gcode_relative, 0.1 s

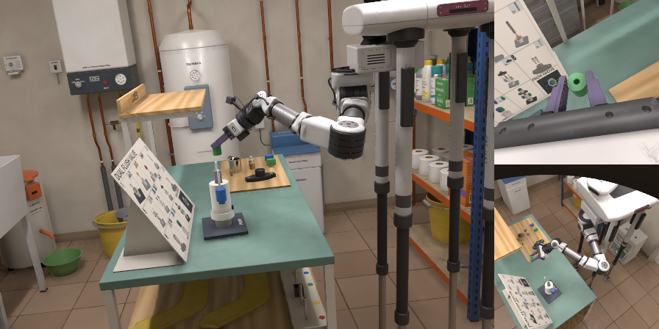R 703 24 213, 79 -19 -58, -24 -97 0, 28. Base. Camera 483 1548 572, 8 -96 -28, -99 -5 -10

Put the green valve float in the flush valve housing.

G91 G1 X-0.8 Y19.3 Z12.9 A-0.1 B0.1 C4.2 S24.8
